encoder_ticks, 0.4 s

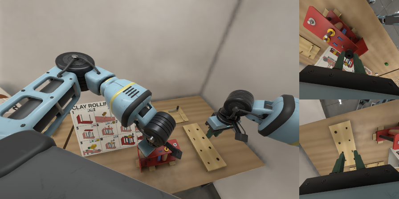R joints 101 40 -91 104 -94 86 -146, 463 -179 181, 1 1 -100, -51 86 1, 28. L joints 115 19 -110 127 -95 83 -12, 317 86 170, 10 18 -98, -87 49 0, 27. Torso joints 486. Base. Camera 134 26 617, 72 24 -65, 31 -95 0
3195,2506,1012,3237,977,3032,385,28,3356,2268,799,3495,966,2990,1910,27,486,0,0,2048

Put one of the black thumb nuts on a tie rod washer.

3196,2507,1012,3237,977,3032,385,28,3348,2267,793,3493,956,2985,1911,16,486,0,0,2048
